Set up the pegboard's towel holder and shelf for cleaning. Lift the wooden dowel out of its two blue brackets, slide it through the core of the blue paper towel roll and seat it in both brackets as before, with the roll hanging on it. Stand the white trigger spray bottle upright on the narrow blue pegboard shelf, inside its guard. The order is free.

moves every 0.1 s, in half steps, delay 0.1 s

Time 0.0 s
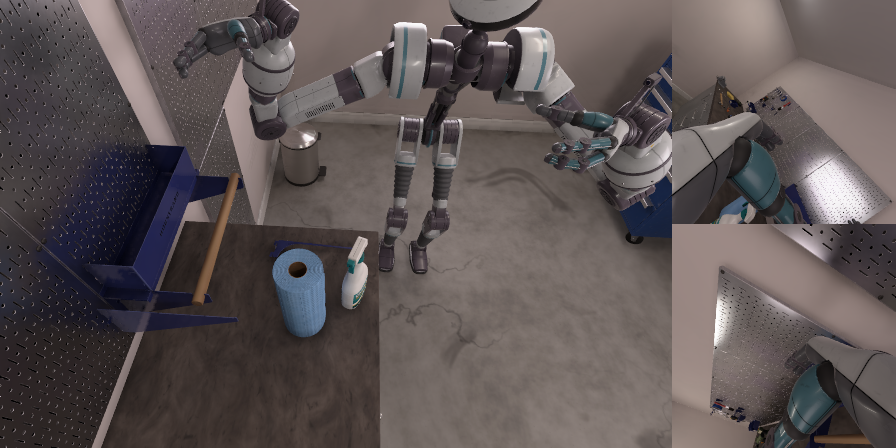C554 R438609435505497400401512495119t521486652i530630654m506630655e442716524 L607624397402494518517508598119t521513652i530370654m506370654e727720448

hold
R499506498e502508491 L499508498
R499520496502500499500e507526473 L499522496502500499500e495524495
R500538492e510544462 L500538494e493544491
R500548492e511558457 L500548494e493554490
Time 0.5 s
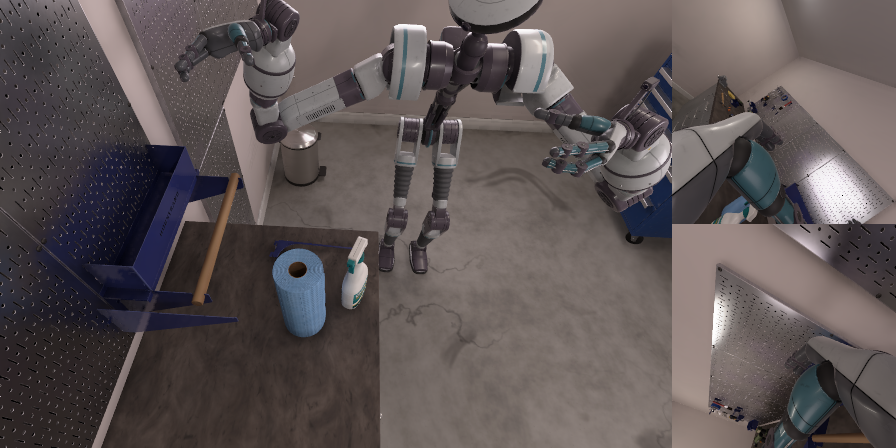C554 R438613435505498400401512495119t521486652i530630654m506630655e443721519 L607628397402494517517507598119t521513652i530370654m506370654e727724448

R500556494e513568459 L499558496e495562491
R500550500e511560464 L498550501e495558491
R501544504e505550474 L501542502e495552491
R501538504e502544479 L501536504e497546488
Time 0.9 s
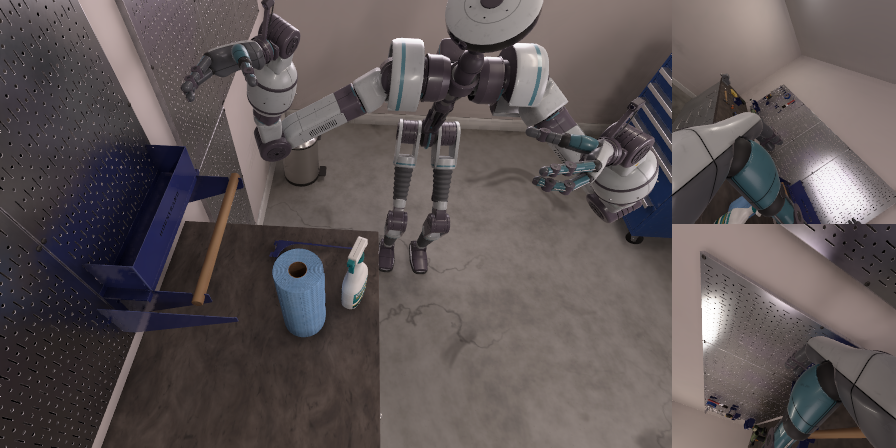C554 R438624434504498400401512495119t521486652i530630654m506630655e445734512 L607639396402494517517507598119t521513652i530370654m506370654e726736446

R501542502e504546478 L501540504e498548492
R500542500e504546478 L501542502e498546492
R500542500e504546478 L500542500e498546492
R500540500e504544478 L500538500e498544492
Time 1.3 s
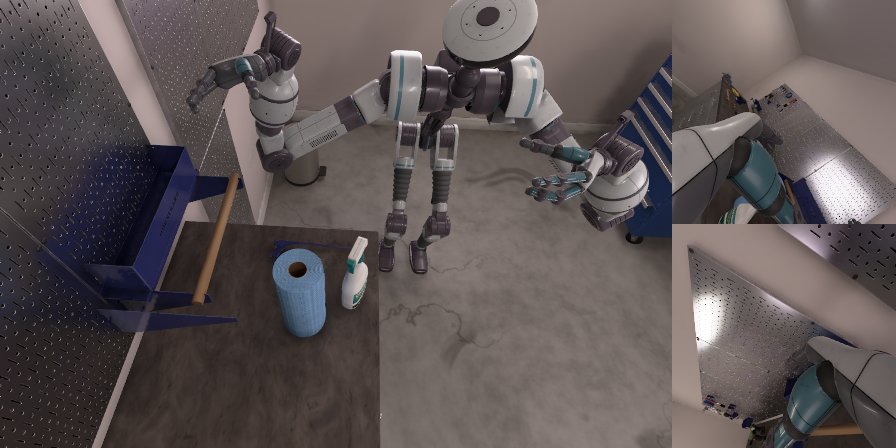C554 R438633434504498400401512495119t521486652i530630654m506630655e446744508 L607648397402494517517507598119t521513652i530370654m506370654e725746444

R501538502e506544477 L501538502e496544493
R501536504e506542476 L501536502e496542495
R501534502e505540474 L499532502498500501500e498538492
R499522502498500501500e503528472 L499520504e496528487
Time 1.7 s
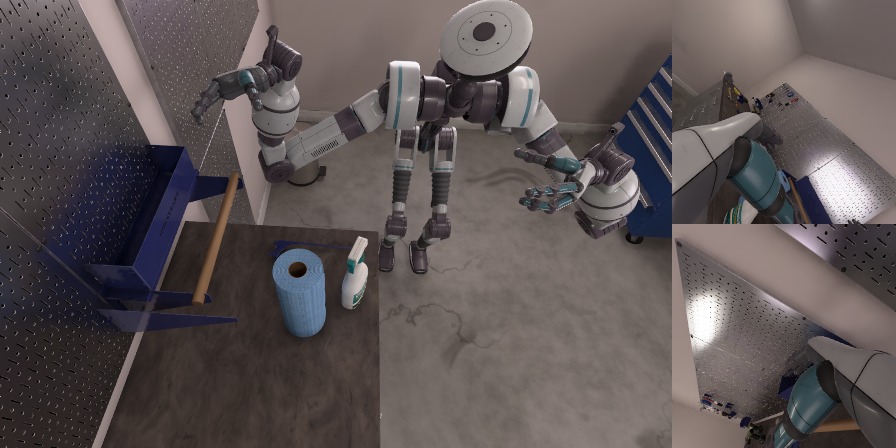C554 R438641435504497400401512495119t521486652i530630654m506630655e447753503 L607656397402494517517508598119t521513652i530370654m506370654e725755443

Re502514477
hold
hold
hold
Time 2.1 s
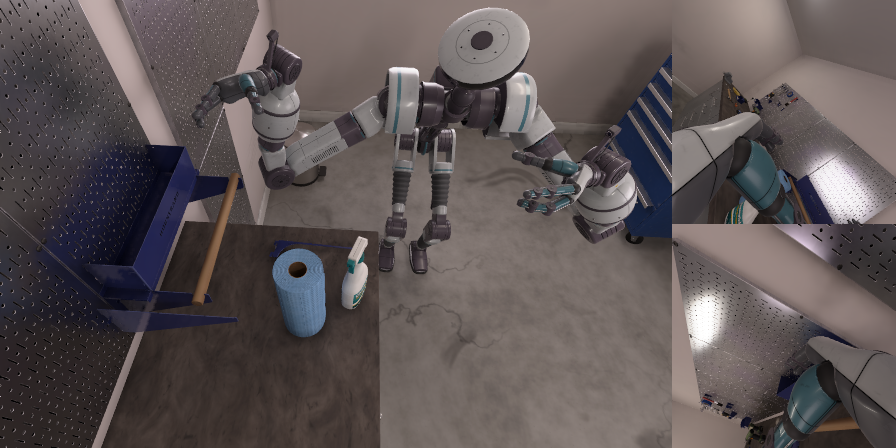C554 R438641435504497400401512495119t521486652i530630654m506630655e447754500 L607656397402494518517508598119t521513652i530370654m506370654e724756441

R500502500
Li500499500
Lt500505498i500493497m500497498
Lt497515493i500484491m500488493
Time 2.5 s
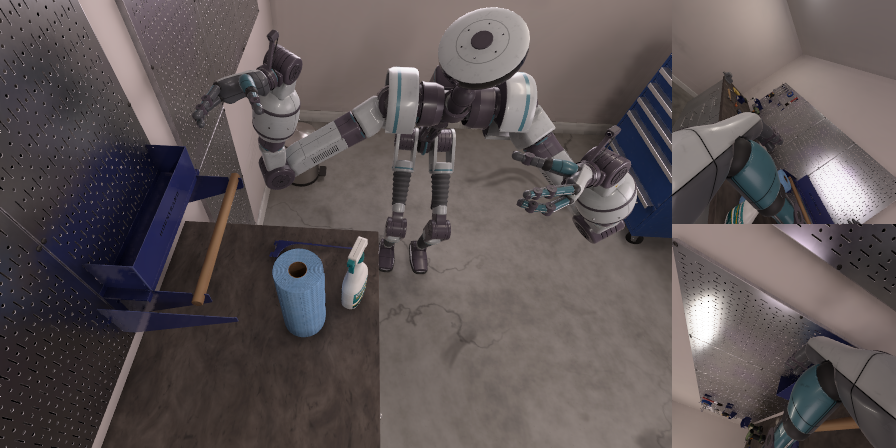C554 R438642435504497400401512495119t521486652i530630654m506630655e447755500 L607656397402494518517508598119t521514652i530370653m506369654e724756441

Lt501524485i500476484m500481487
Lt502524483i500476480m500479485
Lt500516487i500484485m500482485
Lt499508491i500492491m500488489
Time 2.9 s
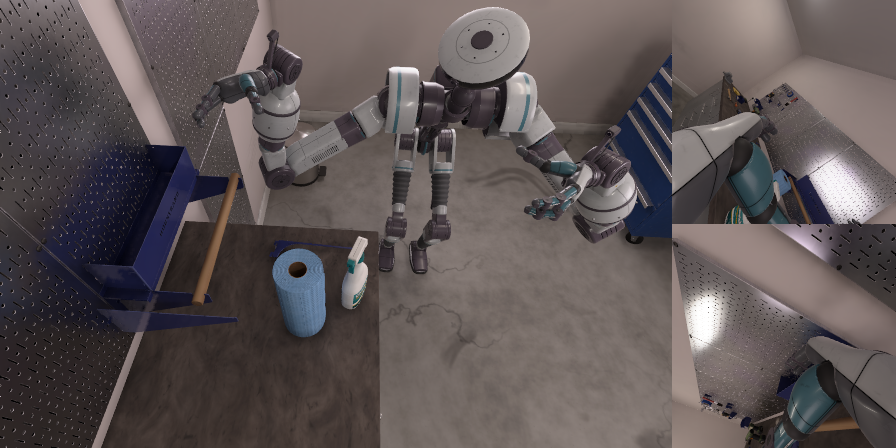C554 R438642435504497400401512495119t521486652i530630654m506630655e447755500 L607656397402494518517508598119t522541635i530343634m506346638e724757441

hold
Li500499499
R501500498502498499500t500502501i500498501m500498500 Lt500493506i500502502m500502502
R507498490507494504500t500505501i500495501m500494500 L495504497t500489510i500506506m500506507
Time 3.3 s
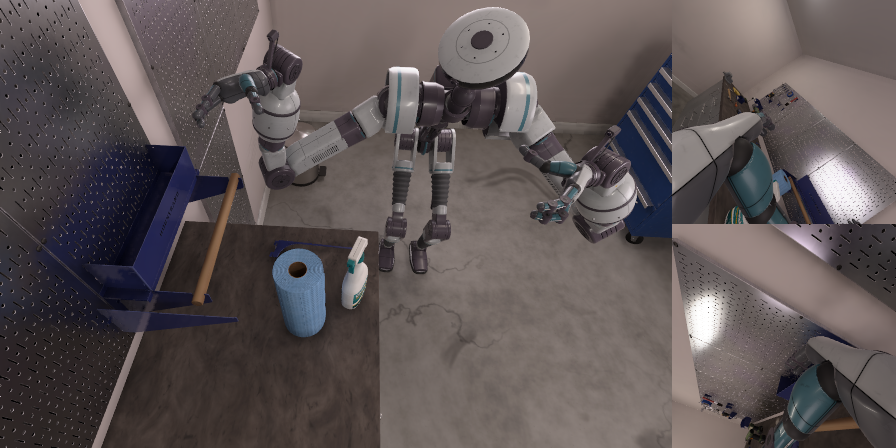C554 R438642435505498400401512494119t521488652i530628654m506629654e447754500 L607656397402494518517508598119t521541634i530341632m506341633e724757441

R515494481515488508500t500508501i500492501m500491500 L488506495501498498500t500489509i500509508m500510509
R523492473522482510500t500510501i500491500m500490500 L482510495t500495505i500511510m500511510
R528490467525476514500t500510500i500490500m500490500 L477510494501498498500i500505504m500506504
R531490462527474515500t500510500i500490500m500489500 L477514492501498498500i500505504m500504503
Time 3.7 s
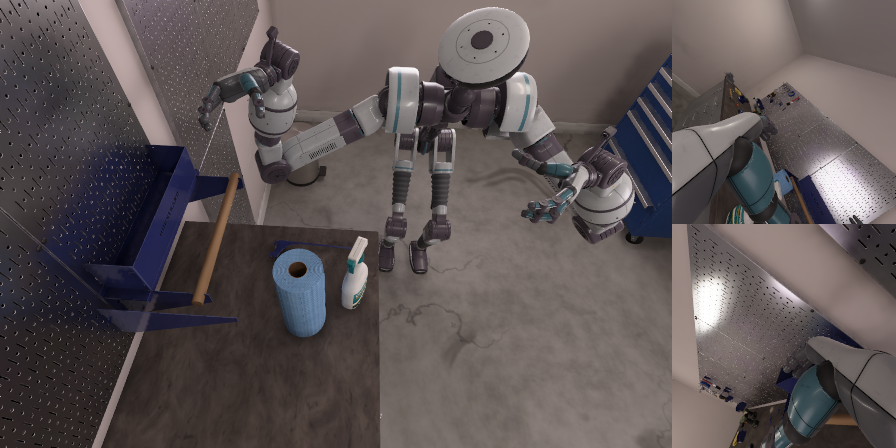C554 R443641430516511402401506485099t522499653i530617655m506618654e443746503 L603658396401495517516507598119t521533641i530351641m506352643e722757440

R530492460527474515500t500510500i500490500m500489500 L477512492501496496500t500499500
R531492462527474515500t500511500i500490500m500489500 L477512492503496495500t500498500
R533492462525474516500t500511500i500489500m500489500 L477512494t500498500i500501501m500501501
R533492462525472516500t500510500i500489500m500489500 L477512494501496498500t500501500i500502501m500501501
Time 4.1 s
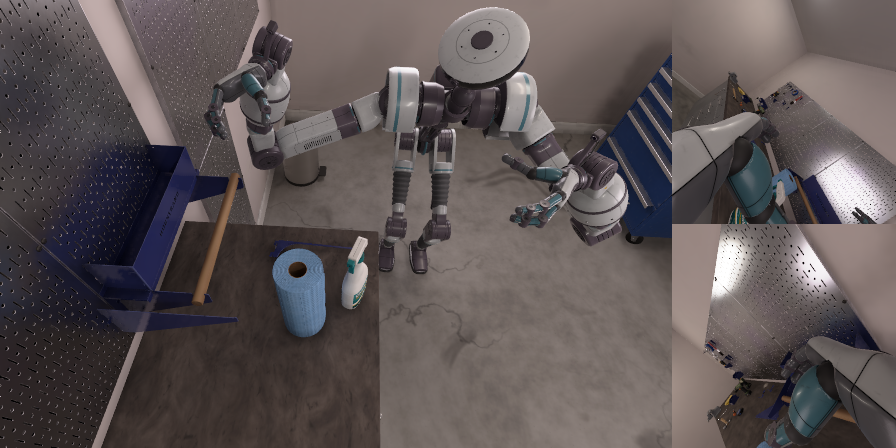C554 R450640422531533411405500468072t522512653i530604655m506604654e437732509 L599661395401498515514505599119t521531641i530354643m506353644e720756438

R532494460523472516500t500508500i500496500m500495500 L477512492501496496500t500496502i500505502m500503501
R533494462521470517500t500502500i500496500m500496500 L477512492501496496500t500499501i500501500m500501500
R533496464519472517500t500502500 L479512491i500498499m500499499
R527498470516476512500i500497500 L484510494501498498500t500501499i500497499
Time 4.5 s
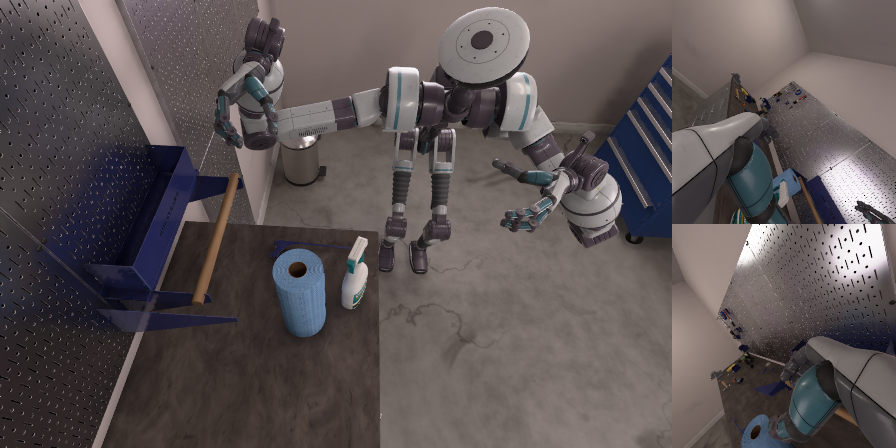C554 R457640414542551425414496449059t522518653i530597655m506597655e433716517 L594663393401500512512504599119t521530643i530356643m506355644e717756436

R521498478511482509500t500509499i500493499m500496499e493452527 L489506497501498498500m500499500
R515500481506484507500t499500500i500499500m500499500e497468513 L491504496501498498500
R515500481506486507500t500499500i500502500e500480492 L488506495501498498500
R518502476508484508500t500497500m500502500e504488462 L486506496
